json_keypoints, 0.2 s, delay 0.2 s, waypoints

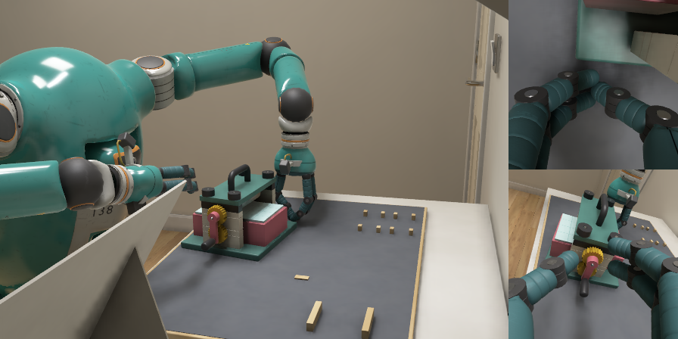R 337 -73 973, 8 96 -28, 93 3 37, 26, tips 0 -22 145, 12 21 146, -12 21 147. L 432 230 833, 1 -8 -100, -100 -3 -1, 0, tips 0 7 143, 12 -3 146, -12 -4 146. Base. Camera 899 -931 1285, -42 87 -27, 90 43 -2
{"right": {"points": [327.7, -187.7, 1006.5, 316.0, -73.6, 964.2, 358.7, -72.2, 981.2], "thumb": [0.0, -22.0, 145.4], "index": [11.5, 21.2, 146.3], "middle": [-11.5, 20.9, 146.7]}, "left": {"points": [431.0, 239.5, 952.4, 422.1, 230.1, 832.7, 442.1, 230.8, 832.9], "thumb": [0.0, 6.7, 143.0], "index": [11.5, -3.0, 146.0], "middle": [-11.5, -4.4, 146.1]}, "base": [0.0, 0.0, 0.000]}

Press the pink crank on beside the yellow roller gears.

{"right": {"points": [327.0, -187.4, 1006.8, 315.3, -73.3, 964.5, 358.1, -71.9, 981.5], "thumb": [0.0, -21.7, 145.4], "index": [11.5, 21.6, 146.5], "middle": [-11.5, 21.3, 146.8]}, "left": {"points": [432.6, 258.8, 981.9, 419.6, 249.0, 862.2, 447.9, 249.9, 862.4], "thumb": [0.0, 16.6, 144.0], "index": [11.5, -13.5, 147.0], "middle": [-11.5, -14.8, 147.0]}, "base": [-0.1, 0.0, 0.000]}
